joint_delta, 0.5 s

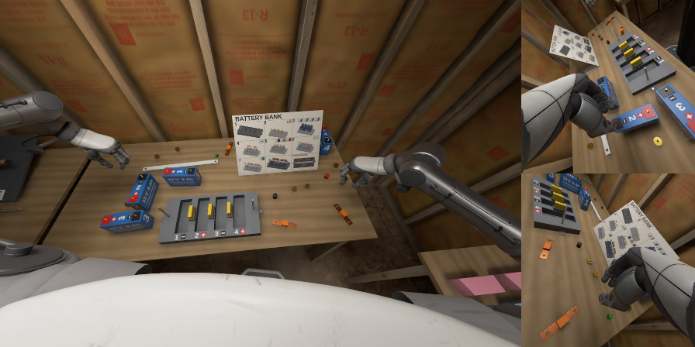R joints 13 65 -26 125 71 -58 -12, 507 -300 193, 0 0 -100, 55 83 0, 21, tips 15 32 134, 26 69 135, 7 70 135, -11 43 71. L joints 27 95 -44 95 123 -62 -75, 472 585 240, -5 16 -99, -29 94 17, 22, tips 15 -31 134, 25 -69 136, 7 -70 135, -11 -43 71. Torso joints 920. Base. Head 5 55. Camera 127 8 757, 57 5 -82, 9 -100 0

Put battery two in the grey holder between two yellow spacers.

R500499499498500501498499t500501500i500500500r500500500 L384412649414535400347499t500500500m500500500r500500500 T502 B500500500 E501500
